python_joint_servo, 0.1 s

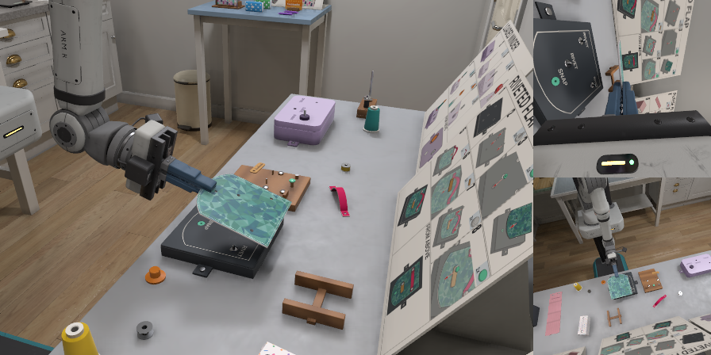R joints -11 50 138 12 -81 92, 580 58 110, 95 -2 -30, 30 -2 95, 2. Torso joints 612. Camera 845 -495 472, -25 83 -49, 95 30 2
arm.servo_j([-0.197, 0.875, 2.416, 0.207, -1.409, 1.613])
arm.gripper.move(0.002)
torso.move(0.612)

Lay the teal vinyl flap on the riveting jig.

arm.servo_j([-0.261, 0.955, 2.442, 0.268, -1.529, 1.646])
arm.gripper.move(0.000)
